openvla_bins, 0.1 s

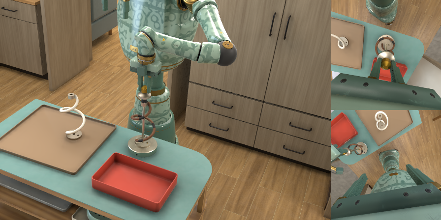R -202 -398 1686, -6 84 54, -75 -40 53, 110. L -80 -83 1623, -7 84 54, 93 25 -28, 25. Base. Camera 1108, 6 -84 -54

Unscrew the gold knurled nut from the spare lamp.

128 128 128 128 128 128 255 128 128 128 130 90 104 33 128 128 128
